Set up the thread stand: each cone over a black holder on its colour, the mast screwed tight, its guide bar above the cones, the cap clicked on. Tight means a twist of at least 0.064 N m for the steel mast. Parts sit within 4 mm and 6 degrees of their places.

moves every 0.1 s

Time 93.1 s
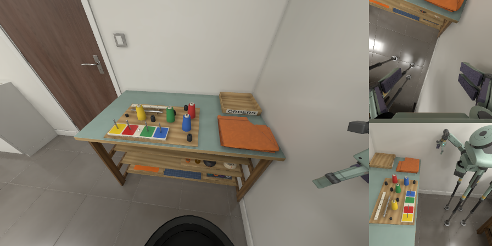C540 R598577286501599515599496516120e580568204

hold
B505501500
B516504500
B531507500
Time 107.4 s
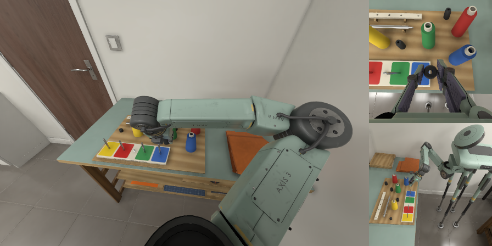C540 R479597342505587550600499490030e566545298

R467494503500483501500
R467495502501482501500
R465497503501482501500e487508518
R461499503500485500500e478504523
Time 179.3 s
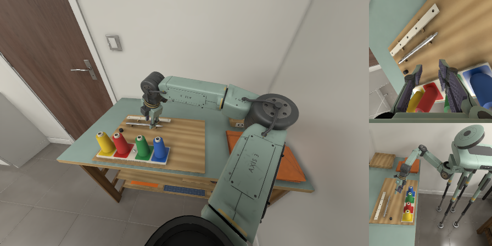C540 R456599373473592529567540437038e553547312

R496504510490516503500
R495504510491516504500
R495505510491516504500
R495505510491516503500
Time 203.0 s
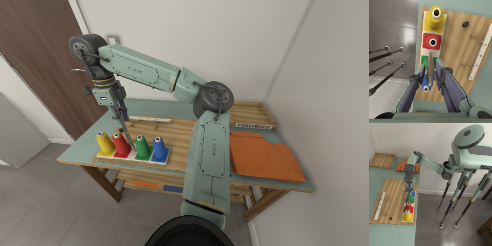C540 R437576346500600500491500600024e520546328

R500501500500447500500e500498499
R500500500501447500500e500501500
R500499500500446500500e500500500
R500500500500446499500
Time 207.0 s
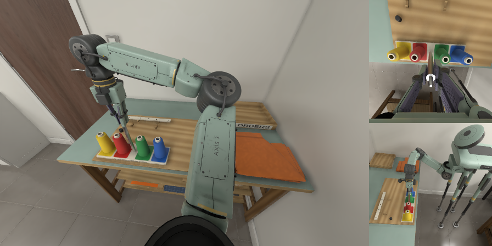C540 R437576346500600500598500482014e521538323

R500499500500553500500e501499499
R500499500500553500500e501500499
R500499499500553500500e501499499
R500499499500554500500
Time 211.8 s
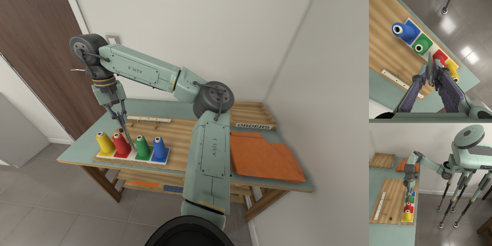C540 R437576346500600500418500443015e520546327

hold
R500500499500504500500
R500500499500522500500e502489495
R500500499500542500500
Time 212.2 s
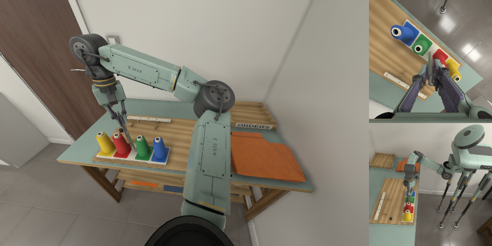C540 R437576346500600500411500455014e521544326

R499500499500552500500
R499500500500554500500
R499500500500554500500e502492495
R500500500500553500500e501496497
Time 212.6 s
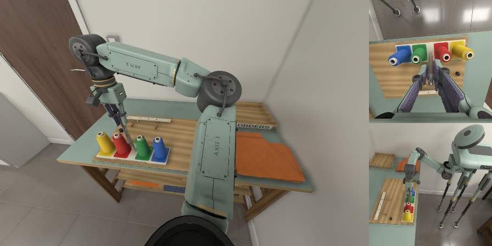C540 R437576346500600500405500532014e521538323

R499500500500553500500e500501500
R499500500500554501500e501499499
R499500500500554501500e501502501
R500500500500554500500e501498499
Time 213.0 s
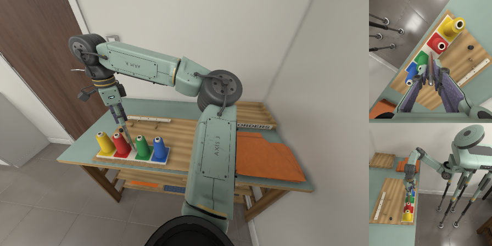C540 R437576346500600500456500590014e521537323

R500500500500554500500e500501501
R500500500500554500500e500501501
R499500500500553500500e500503501
R500500500500554500500e500499499
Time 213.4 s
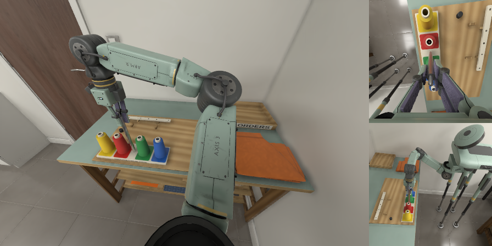C540 R437576346500600500534500594014e521538323

R500500500500554500500e500501500
R500500500500554500500e501499499
R500500500500554500500e500501501
R500500500500553500500e501499500
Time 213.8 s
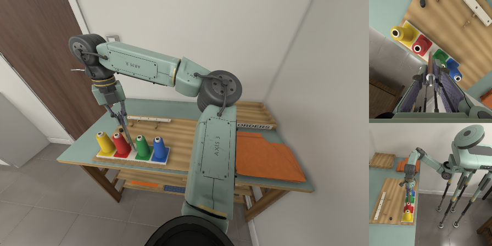C540 R437576346500600500592500540014e522538323

R500500500500553500500e500500500
R500499500500553500500e500498499
R500499500500552500500e500500500
R500499500500554500500e500498499
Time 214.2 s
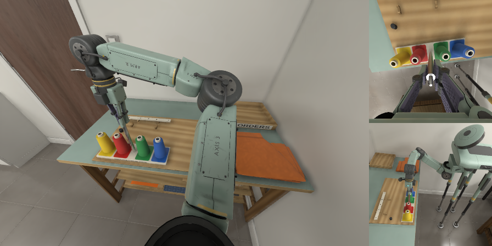C540 R437576346500600500593500463014e522537323

R500499500500554500500e500500500
R500499500500553500500
R500499499500553500500e500498499
R500499499500550500500e500500499
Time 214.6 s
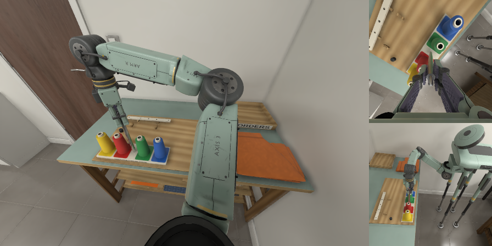C540 R437576346500600501538500408014e522536322

R500499500500531500500
R500499499500511500500
R500499499500502500500
hold
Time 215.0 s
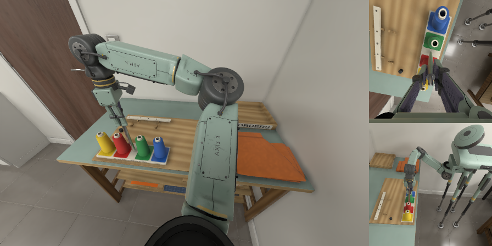C540 R437576346500600500511500401014e522535321

R500499499500500500510
hold
hold
hold
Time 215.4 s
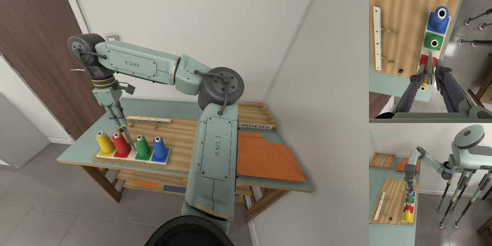C540 R437576346500600501511501401024e522535322

R500501501500496500500
R500500501500477500500
R500500500500458500500
R500500500500448500500
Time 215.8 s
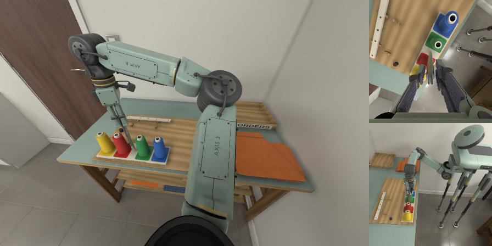C540 R437576346500600500543501410024e521538323

R500501500500448500500e497520511
R500500500500446500500
R500500500500447500500
R500500500500447499500e498504502
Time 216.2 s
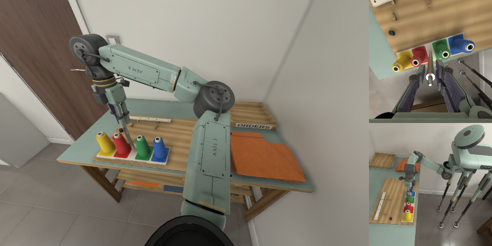C540 R437576346499600500595501467024e520546327

R500500500500447499500
R500500500500446500500e500500500
R500501500500447500500e501499499
R500500500500447500500e501496498
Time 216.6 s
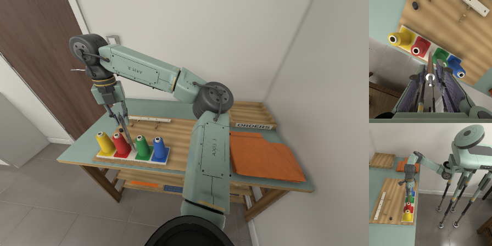C540 R437576346500600500590500544024e520546327

R499500500500446500500e500498499
R500500500500446500500e500502501
R500500500500446500500e501500500
R500500500500447500500
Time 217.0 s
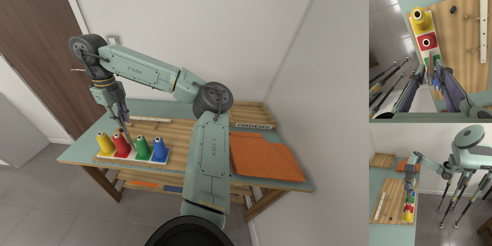C540 R437576346500600500531500595024e520546327

R500500500500446500500e501499499
R500500500500446500500
R500499500500447500500e501499499
R500500500500447500500e501498499
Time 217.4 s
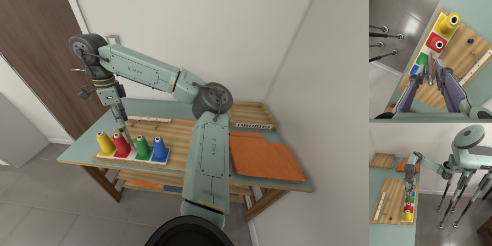C540 R437576346500600500453500588024e520546328

R500500500500447500500e501495498
R500500500500447500500e500499500
R500500500500447500500e499504502
R500500500500446500500e500500500
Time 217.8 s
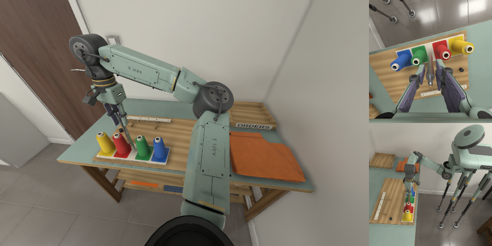C540 R437576346500600500404500528024e520546328

R500500500500446500500
R500500500501447500500e501498499
R500501500500450500500
R500500500500469500500
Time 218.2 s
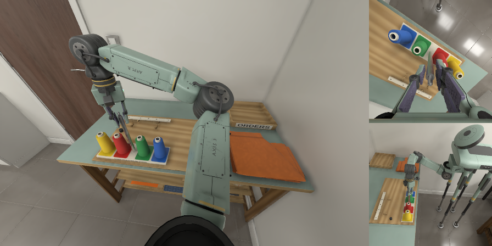C540 R437576346500600500412500452024e520547328

R500500500500489500500e500500500
hold
R500499500500500500476
hold
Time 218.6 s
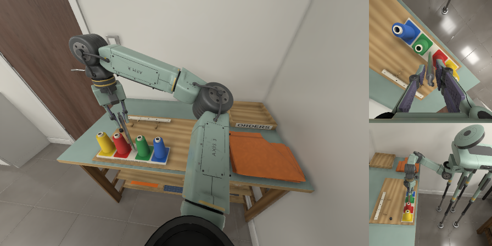C540 R437576346500600500418500443023e520547328

hold
hold
hold
hold
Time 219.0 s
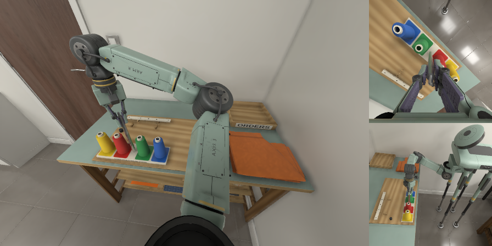C540 R437576346500600500418500443014e520547328

R500500499500504500500
R500500499500522500500
R500500499500542500500
R500500499500551500500
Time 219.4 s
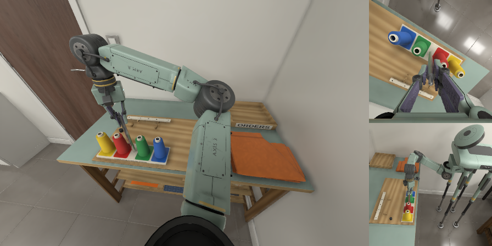C540 R437576346500600500404500472014e521544326

R499500499500554500500
R499500500500554500500
R499500500500554500500e501492495
R500500500500553500500
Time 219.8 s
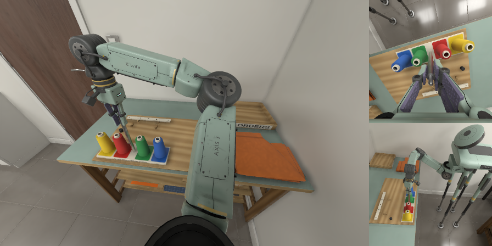C540 R437576346500600501413500550014e521538323

R500500500500553501500e500500500
R499500500500554501500e501500500
R499500500500554500500e499503502
R499500500500553500500
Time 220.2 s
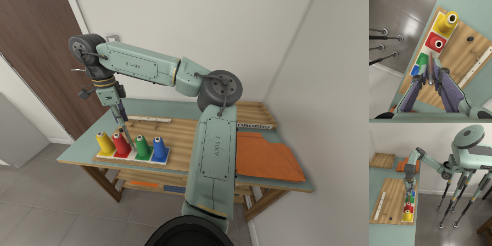C540 R437576346500600501475499597014e521537323

R500500500500553500500e500501501
R500500500500553501500
R500500500500553501500e500502501
R500500500500554500500e499502501
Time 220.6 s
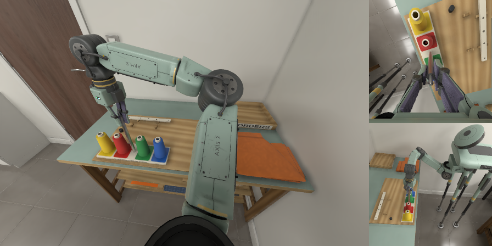C540 R437576346500600501553500585014e522537323

R500500500500553500500e498503502
R500500500500553500500e500500500
R500500500500554500500e500501501
R500499500500554500500e500498499
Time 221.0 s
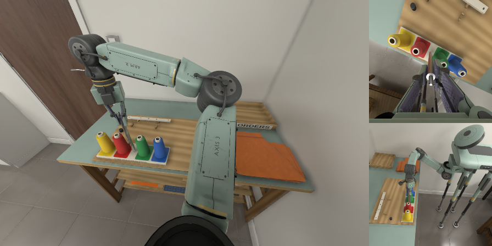C540 R437576346500600501598500521014e522538323

R500499500500553500500e500500500
R500499500500554501500e501499499
R500499500500553501500e500500500
R500499500500554500500e500498499
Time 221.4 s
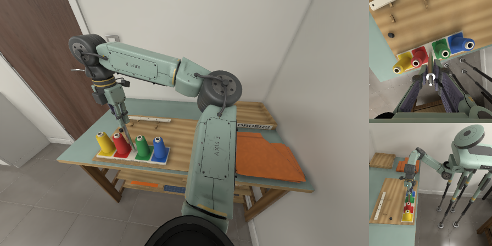C540 R437576346500600501584500445014e522537323

R500499500500553500500e500500500
R500499500500553500500
R500499500500550500500e501488493
R500499499500531501500
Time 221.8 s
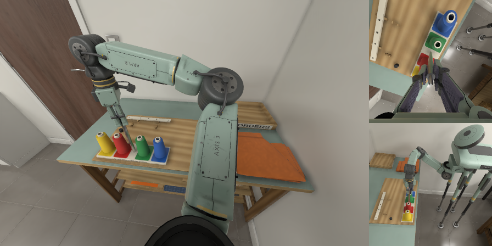C540 R437576346500600500522500402014e522535321

R500499499500512500500
hold
R500499499500500500500
R500499499500500500510
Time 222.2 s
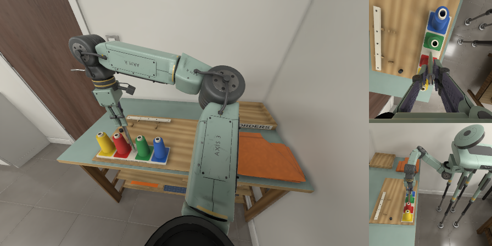C540 R437576346500600500511500401014e522534321

hold
hold
hold
R500500501500496500500
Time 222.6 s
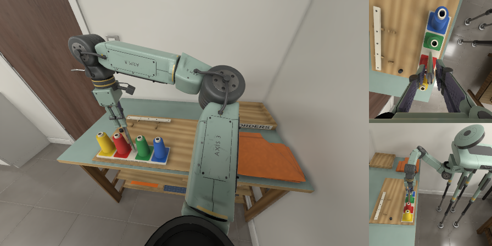C540 R437576346500600500511500401024e522534321

R500500500500477500500
R500500500500456500500
R500501500500447500500
R500501500500445500500
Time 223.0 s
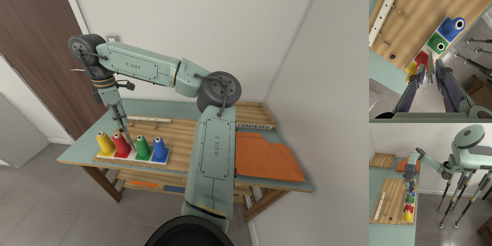C540 R437576346500600500561500421024e521539324

R500500500500445500500e496521511
R500500500500444500500
R500501501500445499500e497509504
R500500500500445499500e499502501
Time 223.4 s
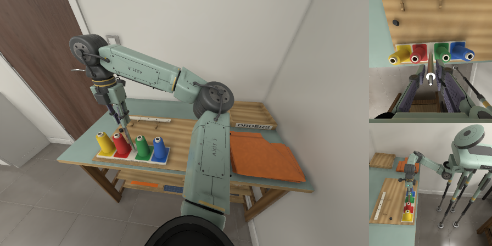C540 R437576346500600500600500491024e520546327

R500499500500445500500e499502501
R500500500500444500500e501500500
R500501500500445500500e501501500
R500500500500445500500e501498499
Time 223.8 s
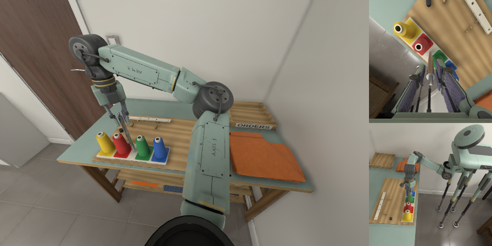C540 R437576346500600500574500567024e520546327

R500500500500445500500
R500500500500445500500e501499499
R500500500500444500500
R500499500500445500500e501496498
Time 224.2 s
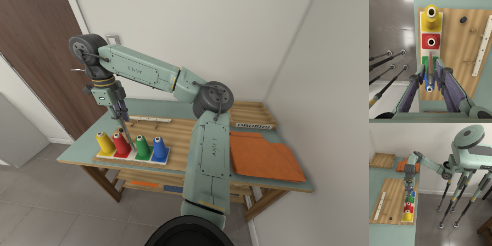C540 R437576346500600500501500600024e520546328

R500500500500444500500
R500500500501445500500e501500500
R500501500500444500500e500500500
R500500500500446500500e500497499
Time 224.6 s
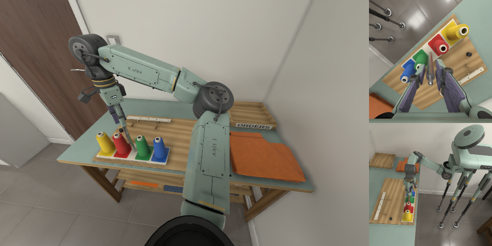C540 R437576346500600500427500568024e520546327

R500500500500445500500e500499500
R500500500500445500500e499502501
R500500500500444500500e500500500
R500500500500444500500e500500500
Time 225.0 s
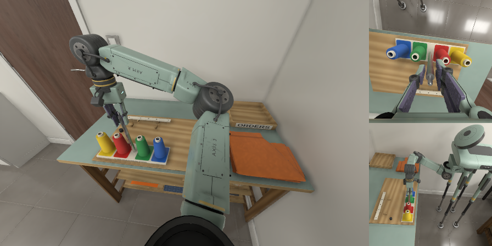C540 R437576346500600500400500491024e520546327

R500500500501445499500e500498499
R500500500501445499500
R500500500500445500500
R500500500499448500500
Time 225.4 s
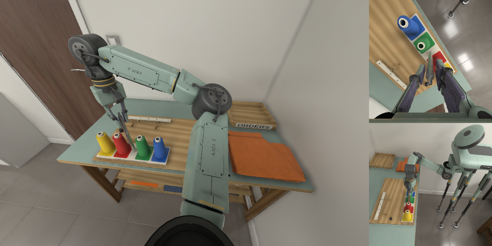C540 R437576346500600501438500421024e519549329

R500500500500467500500
R500500500500489500500
hold
R500500500500500500476
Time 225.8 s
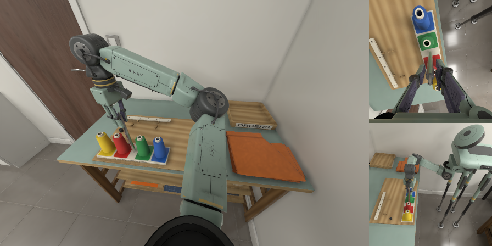C540 R437576346500600500464500407024e518551330

hold
R500500500
hold
hold
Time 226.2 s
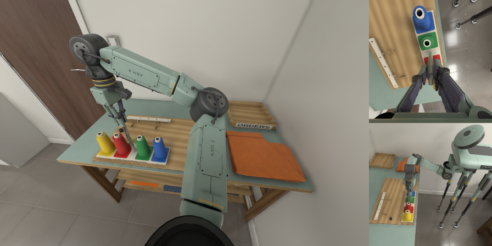C540 R437576346500600500464500407015e518551330

hold
R500500499500504500500
R500500499500522500500e503490496
R500500499500541500500
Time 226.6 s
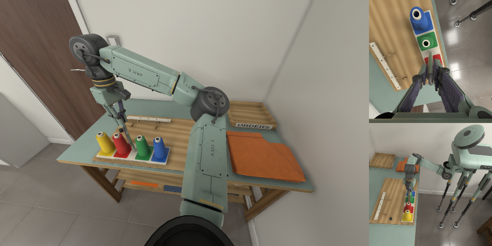C540 R437576346500600501451500413014e519549329

R500500499500549500500
R500500499500550500500
R499500500500552500500
R499500500500553500500
